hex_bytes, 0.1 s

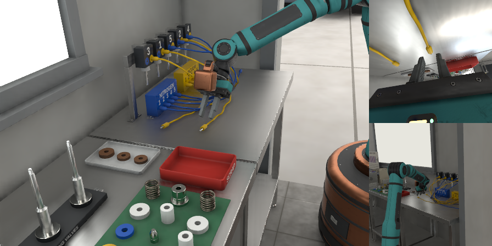R 47 501 1089, -34 77 -55, 85 0 -52, 27. Camera 1349, -2 44 90, 100 6 0

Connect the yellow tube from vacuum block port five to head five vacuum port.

8257FE85C800800800C1A
